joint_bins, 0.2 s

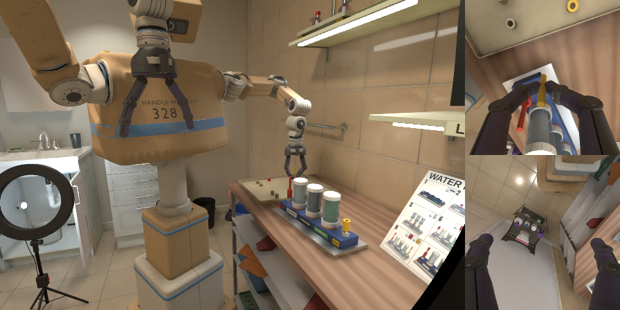R joints 134 27 -95 120 -83 41 93, 293 -186 1235, 0 0 -100, 0 100 0, 126, tips 0 -74 146, 0 74 147. L joints 45 95 -72 121 -64 -11 -19, 193 505 943, 0 1 -100, 68 73 1, 2, tips 0 10 145, 0 -8 146. Torso joints 621. Base. Camera 765 -442 1286, -70 68 -22, 70 71 -2

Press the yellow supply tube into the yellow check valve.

128 128 128 128 128 128 128 255 128 128 128 128 128 128 134 114 138 119 111 130 106 0 128 128 128 128 128 128 128 128 128 128
